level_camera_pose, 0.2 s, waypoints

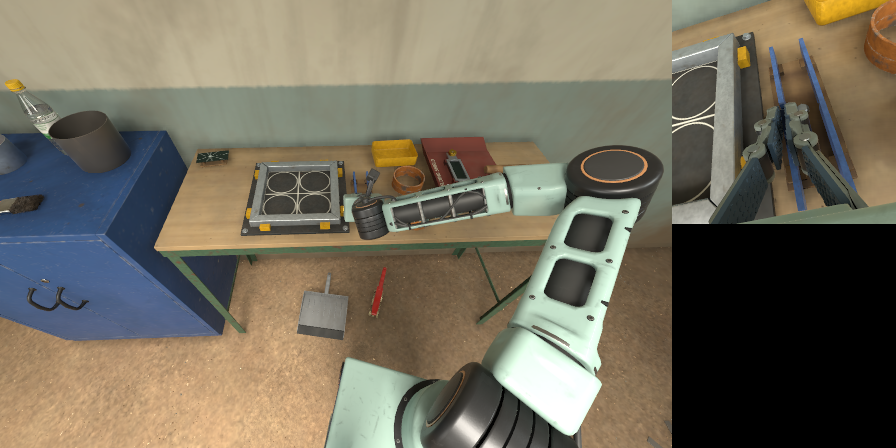R 64 600 565, -2 61 79, 100 0 3, 5. Base. Camera 1453, 0 79 61, 100 0 0
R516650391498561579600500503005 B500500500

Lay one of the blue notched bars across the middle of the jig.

R516644390498561579600500503000
